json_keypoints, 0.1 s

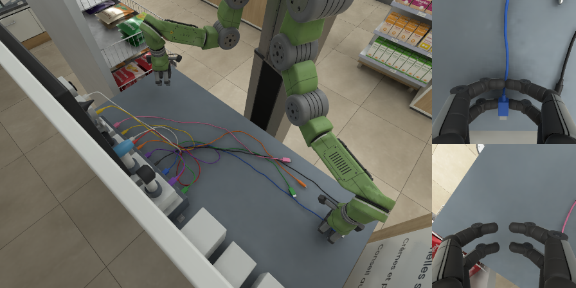R 350 -240 72, 0 0 -100, 50 86 0, 15, tips 19 -16 130, 18 16 130, -18 16 131, -18 -16 131. L 159 611 13, 0 0 -100, -97 -24 0, 0, tips 18 8 130, 18 -6 130, -18 -14 130, -18 14 129. Base. Camera 574 551 821, -28 -44 -85, -85 53 1
{"right": {"points": [349.8, -239.9, 192.0, 340.9, -255.7, 72.0, 358.8, -225.2, 71.9], "thumb": [18.6, -15.9, 130.4], "index": [18.4, 15.5, 130.3], "middle": [-18.4, 15.8, 130.8], "ring": [-18.4, -15.5, 130.8]}, "left": {"points": [158.7, 610.1, 133.1, 149.1, 608.2, 13.1, 168.5, 613.0, 13.2], "thumb": [18.1, 7.8, 130.2], "index": [18.4, -5.7, 130.0], "middle": [-18.4, -14.4, 129.6], "ring": [-18.4, 13.6, 129.4]}, "base": [0.0, 0.0, 0.000]}

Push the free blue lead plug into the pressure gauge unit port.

{"right": {"points": [349.7, -240.5, 191.8, 340.9, -256.1, 71.9, 358.7, -225.6, 71.8], "thumb": [18.6, -15.8, 130.4], "index": [18.4, 15.4, 130.4], "middle": [-18.4, 16.0, 131.0], "ring": [-18.4, -16.1, 130.7]}, "left": {"points": [166.6, 611.3, 153.4, 156.8, 610.0, 33.4, 176.6, 613.3, 33.5], "thumb": [18.2, -11.0, 115.2], "index": [18.4, 21.8, 106.3], "middle": [-18.4, 13.4, 109.6], "ring": [-18.4, -13.6, 109.4]}}
